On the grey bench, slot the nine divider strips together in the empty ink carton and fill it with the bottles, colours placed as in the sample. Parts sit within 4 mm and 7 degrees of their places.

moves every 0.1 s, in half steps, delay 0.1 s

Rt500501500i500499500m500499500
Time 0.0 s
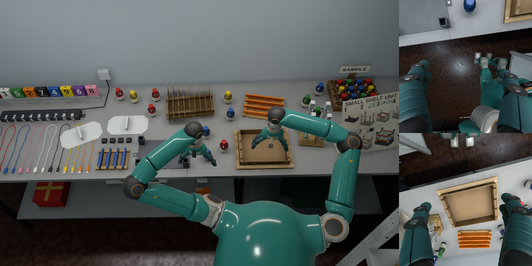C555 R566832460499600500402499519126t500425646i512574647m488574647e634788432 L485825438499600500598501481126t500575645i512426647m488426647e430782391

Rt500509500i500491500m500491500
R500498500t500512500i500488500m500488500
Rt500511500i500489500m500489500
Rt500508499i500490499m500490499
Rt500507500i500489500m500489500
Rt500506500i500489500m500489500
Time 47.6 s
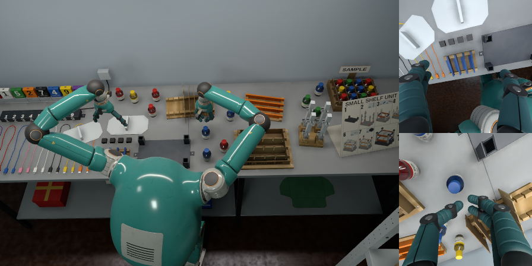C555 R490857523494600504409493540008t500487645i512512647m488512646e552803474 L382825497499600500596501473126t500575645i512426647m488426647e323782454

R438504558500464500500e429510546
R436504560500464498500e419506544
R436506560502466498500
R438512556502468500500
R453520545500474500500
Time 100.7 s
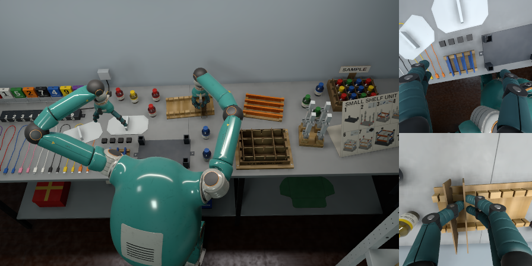C555 R487869554494600500400494493001t500490646i512507647m488508647e526810489 L382825497499600500596501473126t500575645i512426647m488426647e323782455

Rt500513494i500492496
Ri500491496
hold
hold
R500494500
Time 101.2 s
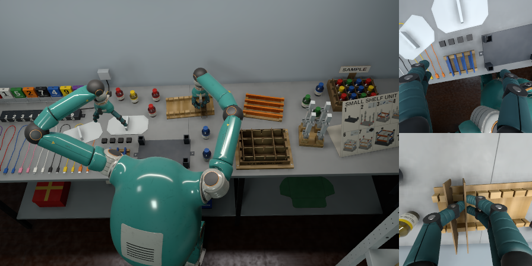C555 R487869554494600500400494493000t500492645i512507646m488507646e526810489 L382825497499600500596501473126t500575645i512426647m488426647e323782455

R500476500
R500452498
R502428494e494460494
R506414486e502450486
R517420460
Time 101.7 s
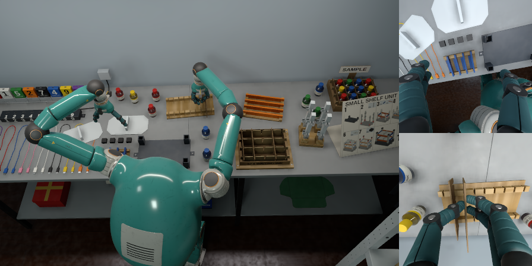C555 R487856553494600500400494493000t500492645i512507646m488507646e525805488 L382825497499600500596501473126t500575645i512426647m488426647e323782455

R528436435500502500500
R536462417
R540482409500502500500
R542494407e586484436
R544500407500502500500e580488432
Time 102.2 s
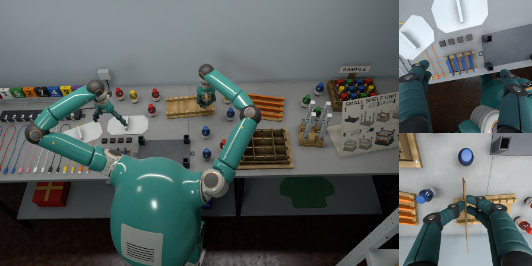C555 R496844533495600501400495494000t500492645i512507646m488507646e543796476 L382825497499600500596501473126t500575645i512426647m488426647e323782455

R548502409e574492428
R554502411500502500500
R560500414
R562500418500502502500
R566500422
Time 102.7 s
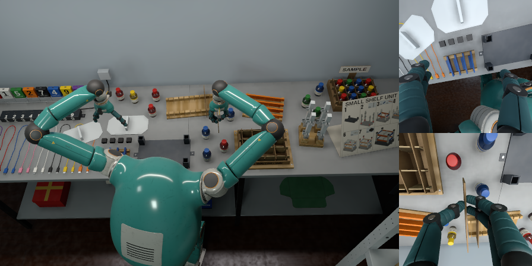C555 R511844508495600503400495496000t500492645i512507646m488507646e564794456 L382825497499600500596501473126t500575645i512426647m488426647e323782455

R570500424500502500500
R572500426
R574500430500502500500
R578500432500502500500
R582498434500502500500
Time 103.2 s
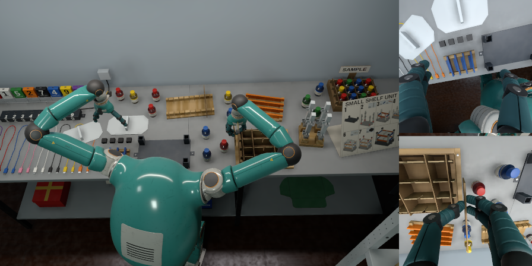C555 R531844488494600504400494498000t500492645i512507646m488507646e577798429 L382825497499600500596501473126t500575645i512426647m488426647e323782455

R584500438500502500500
R584500442
R586500444500502498500
R585504448
R575518456502502500500e490518432
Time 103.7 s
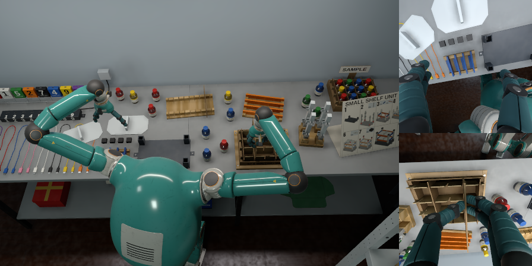C555 R555844471495600506400495500000t500492645i512507646m488507646e580802401 L382825497499600500596501473126t500575645i512426647m488426647e323782455

R557532465e491520448
R533534481
R512530492
R502516498
R500504500t500511495m500490496
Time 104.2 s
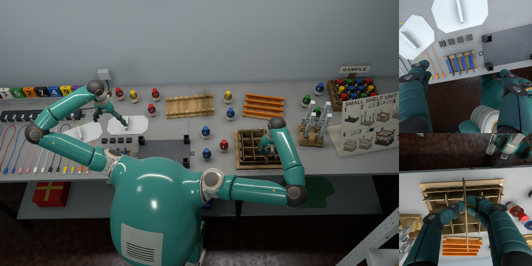C555 R566852465494600506400494500000t500492645i512507646m488507646e578805388 L382825497499600500596501473126t500575645i512426647m488426647e323782455

hold
hold
hold
hold
hold
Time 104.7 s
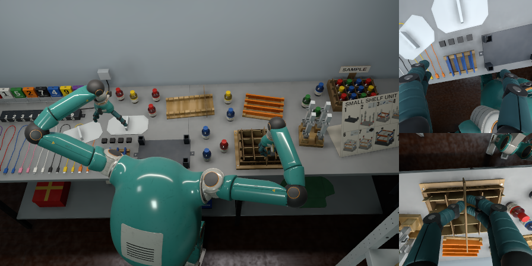C555 R566852465495600506400495500000t500492645i512507646m488507646e578805388 L382825497499600500596501473126t500575645i512426647m488426647e323782455

R500500516
R501500532500500502500
R501502540500498502500
R501504540500498502500
R501508534
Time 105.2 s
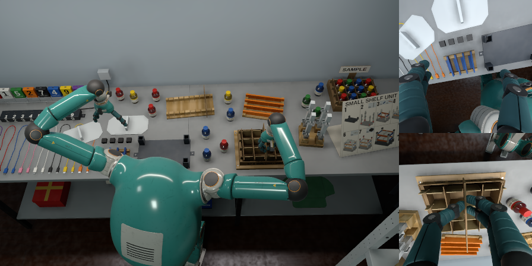C555 R566852471493600506400493499000t500492645i512507646m488507646e579804394 L382825497499600500596501473126t500575645i512426647m488426647e323782455

R501516526502500502500
R502524514
R500526504
R500524500
R500518498
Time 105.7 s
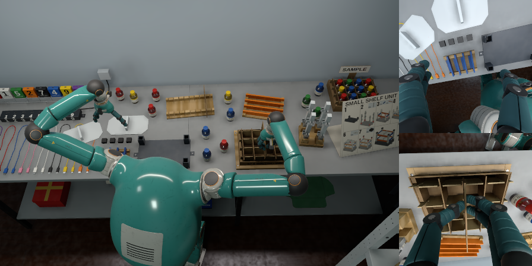C555 R566858476492599507400492499000t500492645i512507646m488507646e580804399 L382825497499600500596501473126t500575645i512426647m488426647e323782455

R500510496
R500506494
R500508496498500500500
R500512500
R500518504496500500500
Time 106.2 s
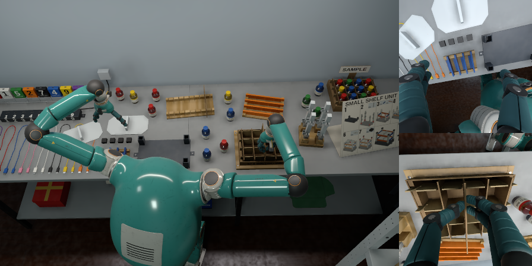C555 R566861475492600506400492499000t500492645i512507646m488507646e580804398 L382825497499600500596501473126t500575645i512426647m488426647e323782455

R500522504494500500500
R500524504494500500500
R500524502496500500500
R500522500
R500520500
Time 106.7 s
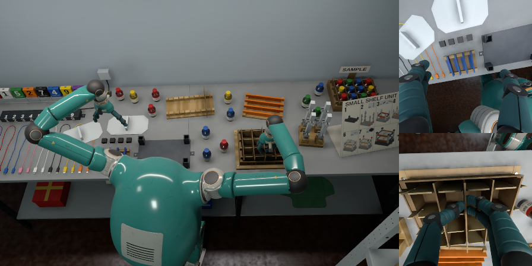C555 R566867476492600502400492500000t500492645i512507646m488507646e580804402 L382825497499600500596501473126t500575645i512426647m488426647e323782455

R500516502
R500512500
R500508500
hold
hold
hold
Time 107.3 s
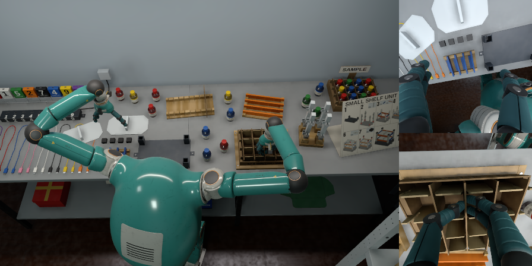C555 R566870476492600502400492500000t500491645i512508646m488507647e580804402 L382825497499600500596501473126t500575645i512426647m488426647e323782455

hold
Rt500506498i500496499m500495498
Rt500501500i500499500m500499500
Rt500498500i500502500m500502500
Rt500497500i500503500m500503500
Rm500503500
Rt500498500i500502500m500502500
Rm500502500
Rt500499500i500501500m500502500
R500486500t500499500i500501500
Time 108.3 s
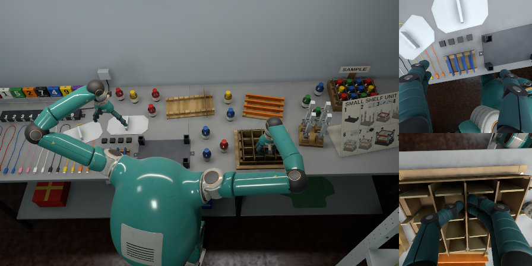C555 R566870476492600502400492500005t500488645i512511646m488511647e580804402 L382825497499600500596501473126t500575645i512426647m488426647e323782455

R498464502t500499500
R486448518t500499500
R465442539500498500500
R446452561
R434472572498498498500
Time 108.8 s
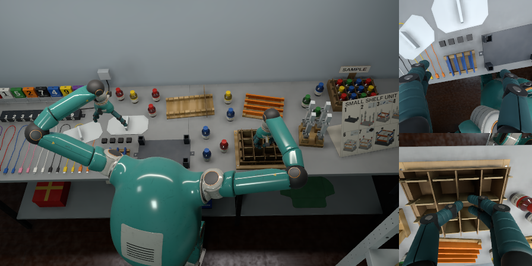C555 R561859482492600502400492499008t500487645i512512646m488512647e581803406 L382825497499600500596501473126t500575645i512426647m488426647e323782455

R430488580e491486600
R428498582e483486602
R428500582500498500500e475488601
R426500580e469492599
R426500580500498500500e463496595
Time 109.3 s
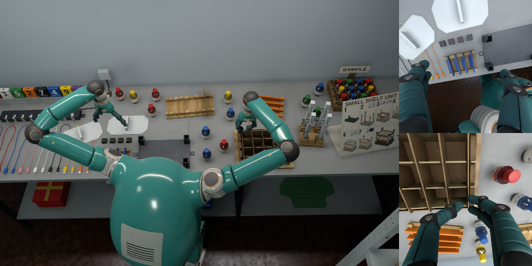C555 R541856504493600500400493497008t500487645i512512646m488512647e577800434 L382825497499600500596501473126t500575645i512426647m488426647e323782455

R428502580e455498595
R428502580502498498500e448498593
R428500580502498498500e442498586
R428500580500498500500e434500584
R428500580500498500500
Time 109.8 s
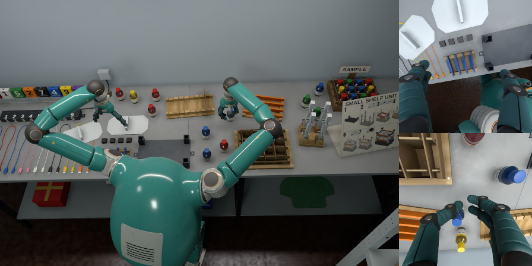C555 R520857526494600500400494496008t500487645i512512646m488512647e563799460 L382825497499600500596501473126t500575645i512426647m488426647e323782455

R428500580
R426502580502498500500
R430506576
R436512570502498498500e408514556
R453520555e425514540
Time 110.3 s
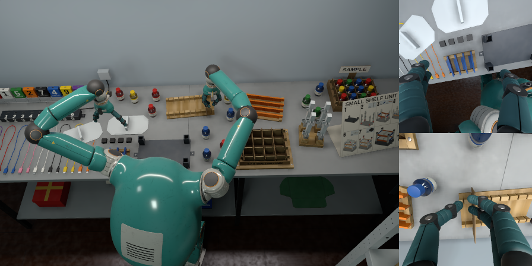C555 R500858548494600499400494494008t500487645i512512646m488512647e540802481 L382825497499600500596501473126t500575645i512426647m488426647e323782455

R471524533e455518525
R490520514e482510512
R498508504e496502504
hold
hold
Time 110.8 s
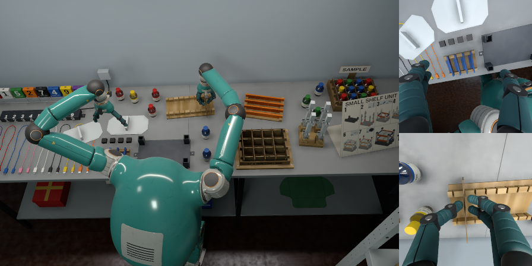C555 R495862554495600499400495494008t500487645i512512646m488512647e528806487 L382825497499600500596501473126t500575645i512426647m488426647e323782455

hold
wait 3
R500516500500498502500
R502532500
R502534500500500502500
R502528500
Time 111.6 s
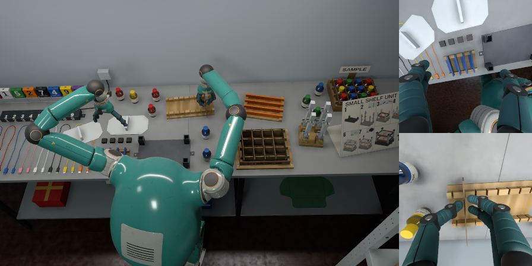C555 R495865554494600500400494493008t500487645i512512646m488512647e530808487 L382825497499600500596501473126t500575645i512426647m488426647e323782455

R500516500
hold
hold
hold
Rt500505500i500496500m500495500
hold
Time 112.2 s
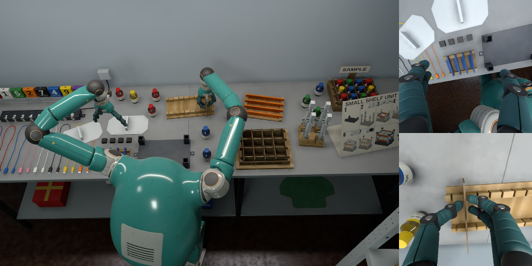C555 R495869554493600500400493493008t500487645i512512646m488512647e530810487 L382825497499600500596501473126t500575645i512426647m488426647e323782455

Ri500496500m500495500
Rt500505500i500495500m500495500
Rt500501500i500499500m500498500
Rt500506497i500496498m500495497
Rt500510494i500493496m500492495
Rt500513493i500491495m500490495
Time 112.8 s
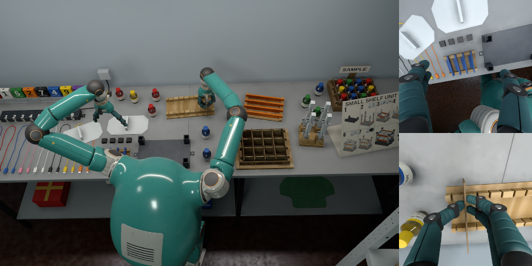C555 R495869554493600500400493493000t500491646i512508647m488508647e530810487 L382825497499600500596501473126t500575645i512426647m488426647e323782455

R500488500
R500464500
R502436498
R506414496e494454488
R516406484
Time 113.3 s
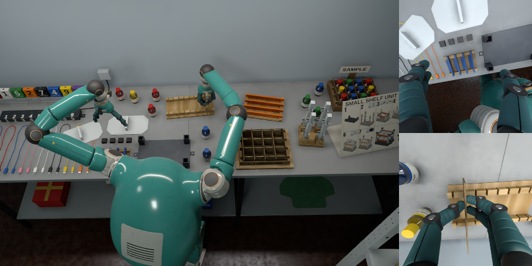C555 R495861554493600500400493493000t500492645i512507646m488507646e530806487 L382825497499600500596501473126t500575645i512426647m488426647e323782455

R533406469
R549420453500502500500
R562432444502502500500
R570446436e574466440
R572456432500502500500e572472436
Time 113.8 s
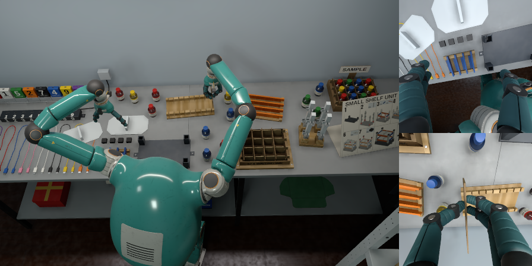C555 R506838544493600501400493494000t500492645i512507646m488507646e540794478 L382825497499600500596501473126t500575645i512426647m488426647e323782455

R574462430e570482432
R576468430500502500500e566490430
R578476428e562496428
R578480428500502500500e558500426
R578486426e554504421
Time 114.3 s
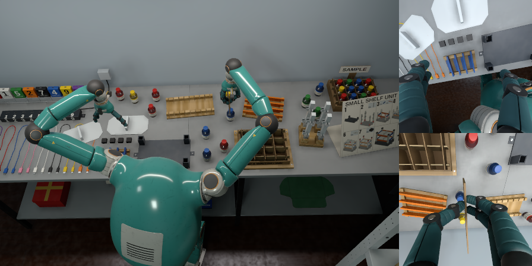C555 R527828525493600502400494495000t500492645i512507646m488507646e560789458 L382825497499600500596501473126t500575645i512426647m488426647e323782455

R578492426500502500500
R578498426
R580504426500502498500
R580510426
R578514426500502500500
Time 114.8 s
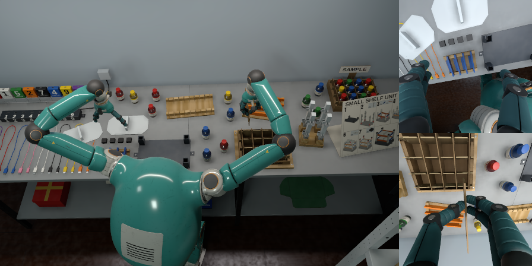C555 R549827504494600504400494497000t500492645i512507646m488507646e574793435 L382825497499600500596501473126t500575645i512426647m488426647e323782455

R578520426
R578524428500502500500
R576528428
R574532428500502500500
R574538430
